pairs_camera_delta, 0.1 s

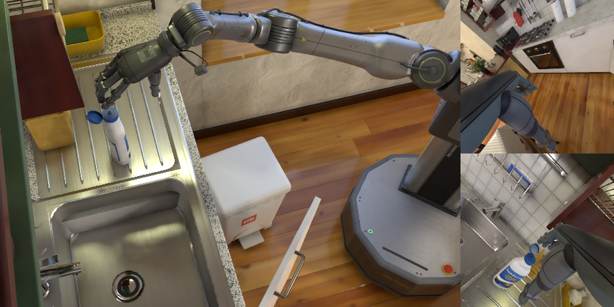R -246 -139 1322, -35 51 78, -82 23 -52, 114, tips 18 -13 147, 25 124 148, 5 125 149, -15 125 145, -33 123 122. L 962 278 1091, -3 51 86, 48 -75 46, 114, tips 18 13 147, 25 -124 148, 5 -124 149, -15 -125 145, -33 -123 122. Camera 2241, 4 -51 -86

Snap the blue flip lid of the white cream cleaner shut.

R: position x=-29 y=+12 z=+10 rotation rx=-0.6 ry=-1.2 rz=+3.0 thumb thumb_x=+0 thumb_y=+0 thumb_z=+0 index index_x=+0 index_y=+0 index_z=+0 ring ring_x=+0 ring_y=+0 ring_z=+0 | L: position x=+0 y=+0 z=+0 rotation rx=+0.0 ry=-0.1 rz=+0.0
